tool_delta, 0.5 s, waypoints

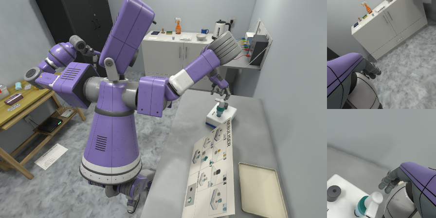R 308 583 778, 0 100 -1, 78 -1 -62, 69, tips 15 5 125, 24 89 126, 6 89 126, -10 40 65. L -469 507 1060, 0 100 0, -29 0 -96, 96, tips 15 12 123, 21 -106 124, 4 -106 125, -13 -107 122. Base. Camera 814, -2 66 75, 100 4 0

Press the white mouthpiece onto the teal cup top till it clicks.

R500489523500500500501t500500500i500500500m500500500r500500500 L500500500 B500500500
